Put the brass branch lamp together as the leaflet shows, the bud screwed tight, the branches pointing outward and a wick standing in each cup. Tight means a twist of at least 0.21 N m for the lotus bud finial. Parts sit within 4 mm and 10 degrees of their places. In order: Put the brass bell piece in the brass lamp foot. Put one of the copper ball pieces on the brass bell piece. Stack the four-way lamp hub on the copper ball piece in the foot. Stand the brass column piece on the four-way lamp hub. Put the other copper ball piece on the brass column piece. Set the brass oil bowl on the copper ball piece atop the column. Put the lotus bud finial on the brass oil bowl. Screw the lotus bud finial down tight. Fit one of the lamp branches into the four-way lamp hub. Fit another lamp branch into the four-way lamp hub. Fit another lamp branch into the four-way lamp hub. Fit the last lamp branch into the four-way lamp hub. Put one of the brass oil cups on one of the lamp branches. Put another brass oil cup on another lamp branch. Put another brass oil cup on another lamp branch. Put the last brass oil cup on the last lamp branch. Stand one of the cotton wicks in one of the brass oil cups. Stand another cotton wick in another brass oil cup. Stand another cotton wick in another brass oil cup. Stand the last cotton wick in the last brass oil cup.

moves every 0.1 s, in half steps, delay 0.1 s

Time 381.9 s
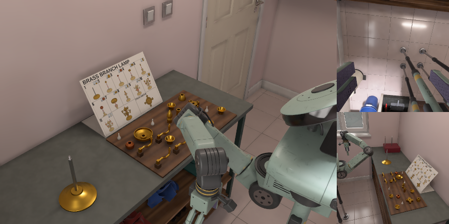C536 R523710401500600500558500582120e517681485

hold
R500494500
R500480500e500482500
R500466500e500464500
R500460500e498458501
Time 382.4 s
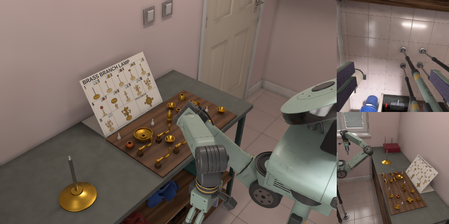C536 R523706401500600500558500582120e517677485

R500468500e498464501
R500480500e500478500
hold
hold
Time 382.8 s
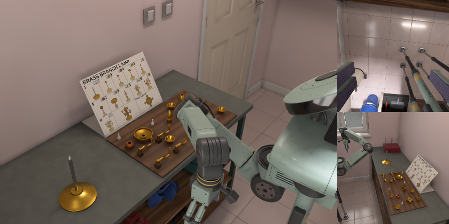C536 R523701401500600500558500582120e517672485

hold
hold
R503504516500502500460
R507508536500506500460
R511514566500508500460
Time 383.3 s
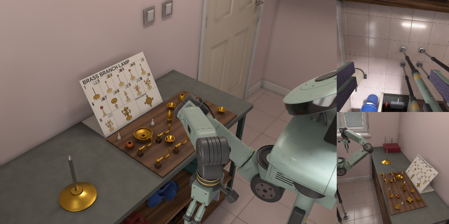C536 R524702403500600500559500581118e519674489

R515518589500512500460
R519522607500514500460
R521526621502516499460e587536612
R523528627502518499467e632518619
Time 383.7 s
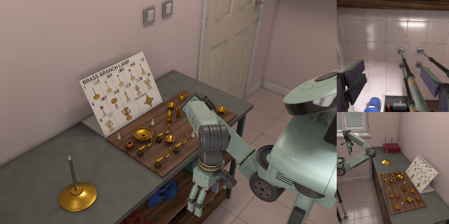C536 R527706423499600499566501575086e530682510

R525526628502518499500e668506612
R525526626502518499500e677510589
R523526624502518499500e680516565
R523528627502518499500e692514542
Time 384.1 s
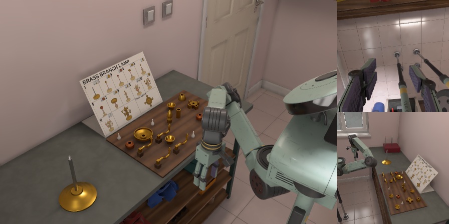C536 R531712451500600499576501565058e568686531

R522526625502516499500e693502512
R523526627502516499500e690494486
R522526625503518500500e667492469
R522526625503518500500e640492458
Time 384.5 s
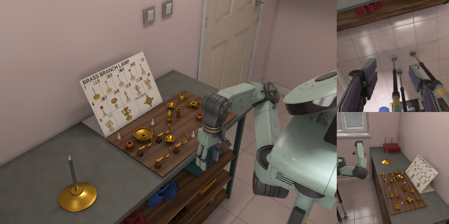C536 R536718478500600499584500555058e608687530

R522526625503516500500e607504462
R523526630503518500500e587502461
R522526628503518500500e565510471
R520526627503518500500e546512480
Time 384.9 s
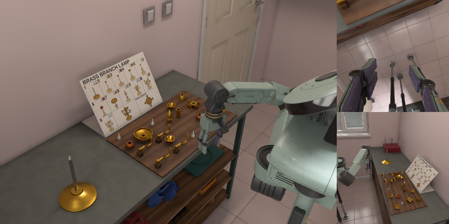C536 R541724506500600499590500543058e627688523

R522526625503516500500e534498479
R523528630503518500500e524502485
R522526628503518500500e507512499
R520528629503518500500
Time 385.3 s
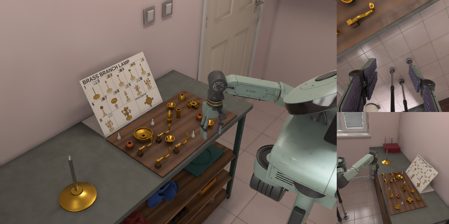C536 R545730533500600499595500531058e632690521

R522528628503518500500
R522528628503516500500
R520528629504516499500
R519528628504518499500
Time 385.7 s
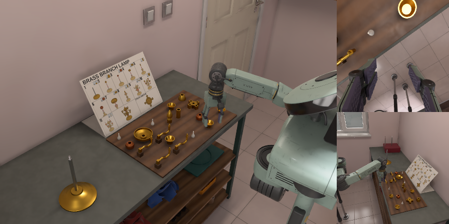C536 R550736561500600498598501519058e629695525

R520526629503518500500
R520528629503518500500
R520530627504518499500
R522532628504518499500
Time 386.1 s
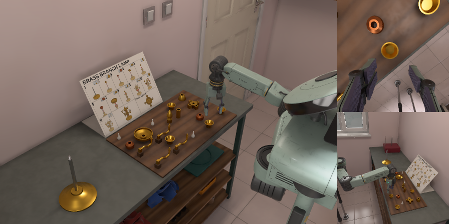C536 R554742588499600498600501506058e619699530

R520534627504516499500
R518536611504514499500
R513540593504512499500
R507538564504508499500
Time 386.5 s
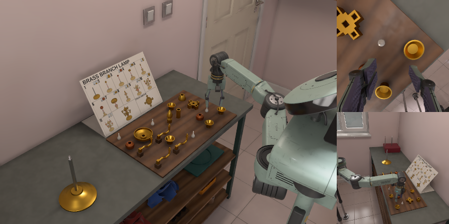C536 R559750613499600498600501494058e600704536

R503532534503506497500
R500516516
R498504507
hold
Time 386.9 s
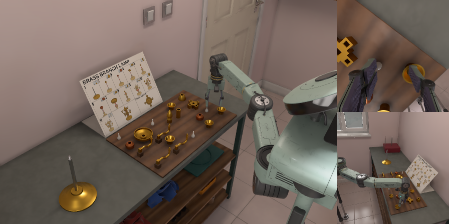C536 R560755620500600499600500490058e594706538

hold
hold
hold
B503500500
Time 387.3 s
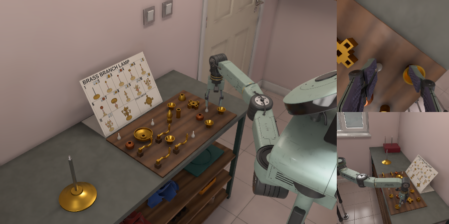C536 R559755620500600500600500490058e594706538

B513501500
B527503500
B541504501
B552504501
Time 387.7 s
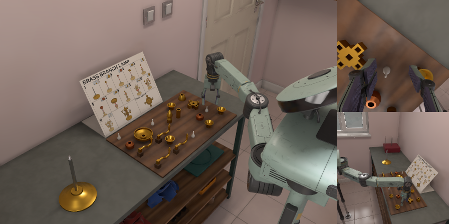C536 R550755625500600500600500490058e585706543

B557505501
B560505501
B559505501
B554505500
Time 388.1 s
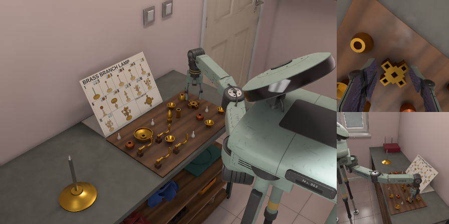C536 R527755638500600500600500491058e563706556

B546504500
B534503500
B518501501
hold
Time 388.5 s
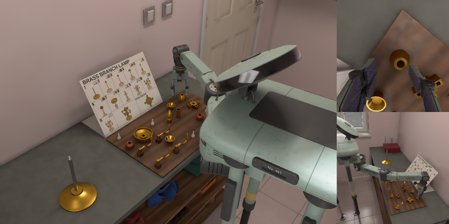C536 R514756646501600500600499491058e549706564

hold
hold
hold
hold
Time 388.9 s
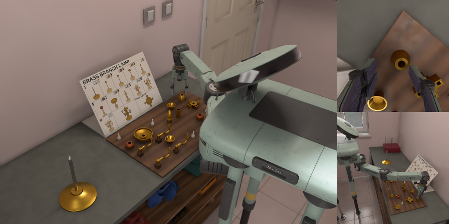C536 R514755646500600500600500491058e549706563

hold
R513504502
R522510505
R524524506
R517534504
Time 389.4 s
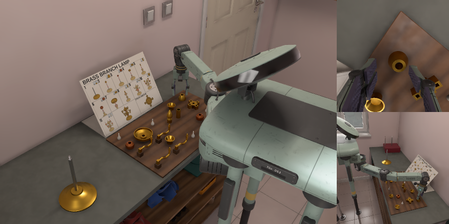C536 R517757646500600500600500491058e551707563

R508536501
R500528500
R500514500
R500504500
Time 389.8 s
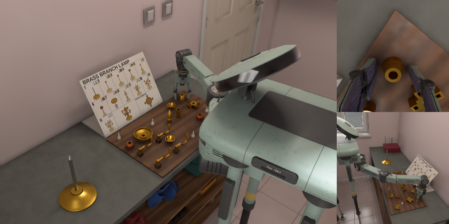C536 R518763647500600500600500491058e553710563

hold
R500500500501500502480
hold
hold
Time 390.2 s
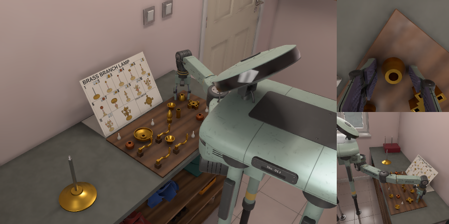C536 R519764647500600500600500491056e554710563

hold
hold
hold
hold
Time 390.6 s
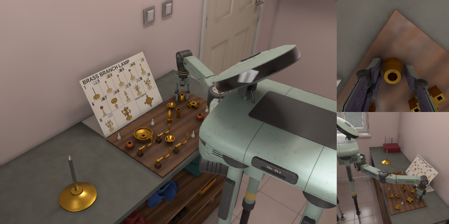C536 R519764647500600500600500491042e554710563

hold
R499486498
R496472495
R485458476
R470450452499498498500
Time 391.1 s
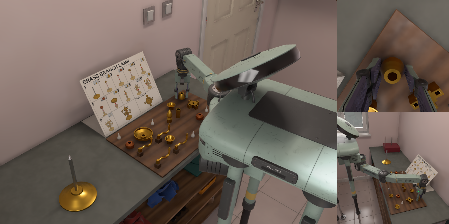C536 R517759645500600501600500491042e556707563

R454446427
R442450410498498501500
R433452399498496501500
R435454398
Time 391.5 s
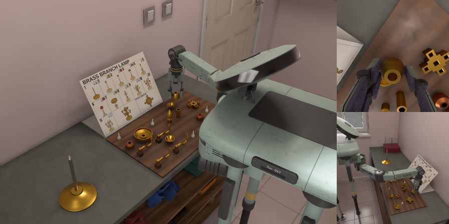C536 R506748626500600501600500493042e566701560

R431454396496496501500
R435456398496496501500
R432456395498496501500
R431456393498496501500
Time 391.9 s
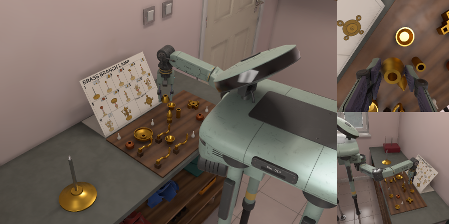C536 R491739603500600501600500496042e568695558

R431456396
R430456395497496500500
R432458398
R431458396498496501500
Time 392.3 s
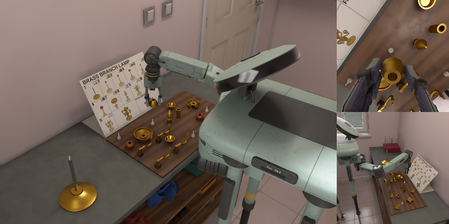C536 R477730581500600500600500498042e562689557

R430456395
R431456396500496500500
R431456396
R432456395498496501500
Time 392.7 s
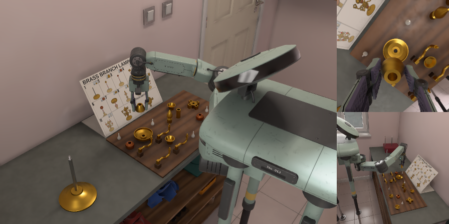C536 R463721558500600501600500501042e550682556

R432456395498496501500
R431458396498496501500
R431462396498496501500e413482487
R432464395e406490485
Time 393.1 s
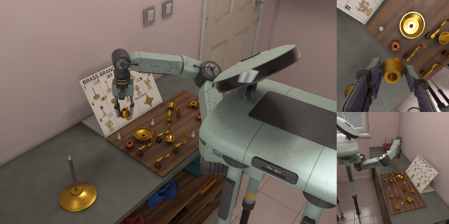C536 R448712535500600500600500504042e533675553

R430468392500496500500e404482473
R430472392500496500500e400488469
R430476392498496501500e395500465
R428480393498496501500
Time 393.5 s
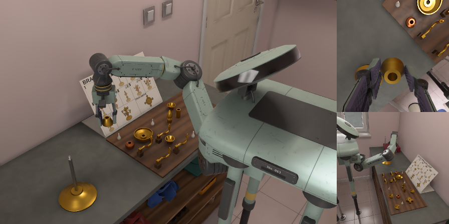C536 R433706511500600500600500506042e511673546

R430484392
R430486392501496502500
R435488401500496503500
R445490416e424514447
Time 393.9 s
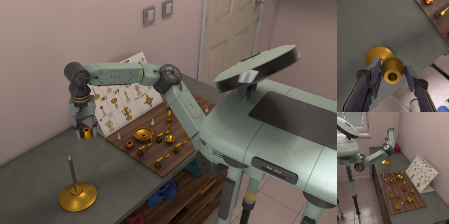C536 R419703488501600500600499509042e492670532

R460494437500498503500e441520461
R472498458
R487498482
hold
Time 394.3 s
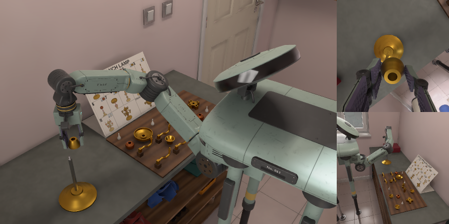C536 R412702478500600500599500510042e483673525

hold
hold
R500498500
R498504501
R495514504
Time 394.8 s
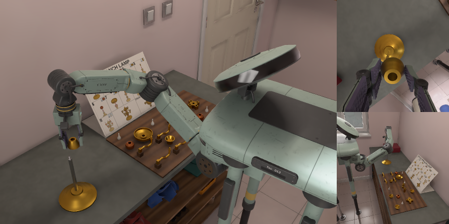C536 R412702478500600500599500510042e483673526

R494524505
R494526505
R494518502
R496508501
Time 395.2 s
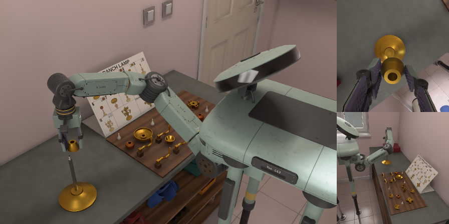C536 R411707479500600500600500510042e482675527

hold
hold
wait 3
R502498499
hold
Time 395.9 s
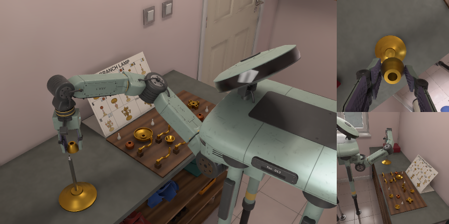C536 R411708479500600500599500510042e482675527

hold
hold
R496500485
R491502474
R488506471
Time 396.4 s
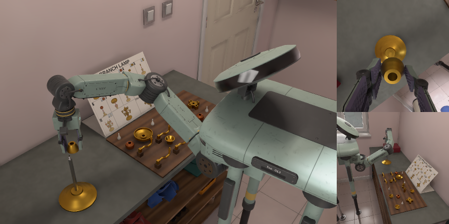C536 R410708477500600500600500510042e480675525

R489512475
R496520485
R499526496
R500526500
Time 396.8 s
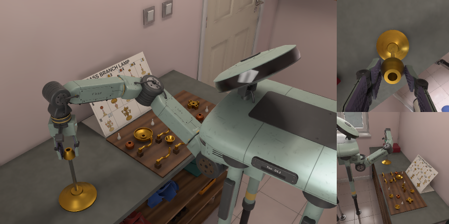C536 R409711473500600500599500510042e478677524

R500522500
R500512500
R500504500
hold
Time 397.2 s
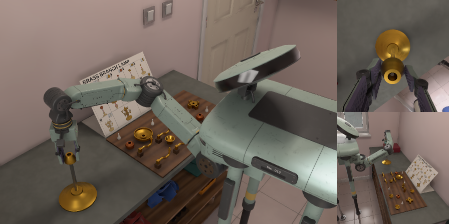C536 R409716473500600500599500510042e478678525

hold
R500512500
R500524500
R500524500506500500500
R502518499514500501500
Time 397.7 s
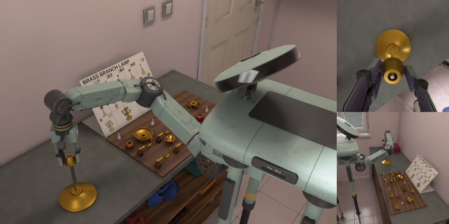C536 R408719473500600501599500510042e478680526

R502520496525500502500
R502524496534500503500
R500528494538500502500
R500528494538500502500
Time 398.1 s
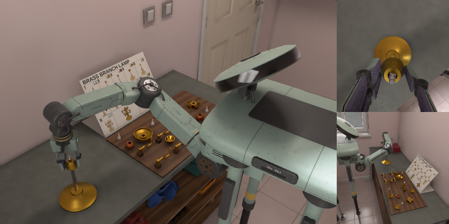C536 R409724472498598521599500510043e475676518

R502528496537500503500
R502526496535500504500
R500522497524500503500
R502524499511500501500
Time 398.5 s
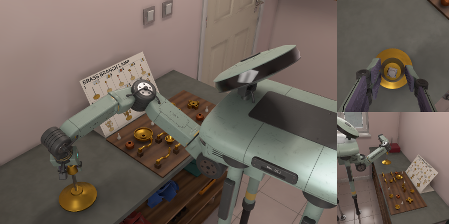C536 R409730471495588547599500510043e471675510

R500538500504500499500
R500556500
R500568500
R500570500
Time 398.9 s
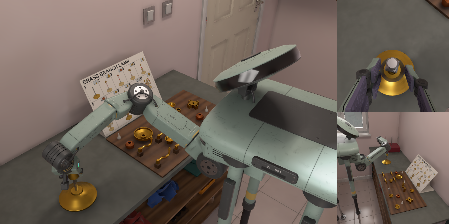C536 R409740471495587550599500510043e468679510

R500568500
R500562500
R500546500
R500528500
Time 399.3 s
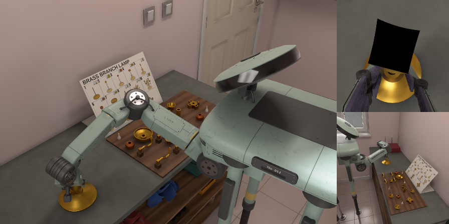C536 R409754471495587550599500510043e466686511

R500514500
hold
R500504500500500500500
hold
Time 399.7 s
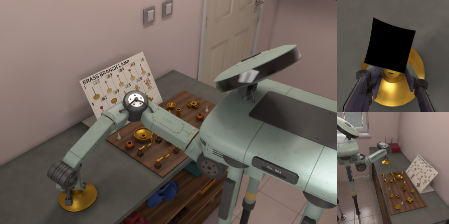C536 R409757471495586550600500510043e466686511

hold
R500500500
R500500500499500498515
hold
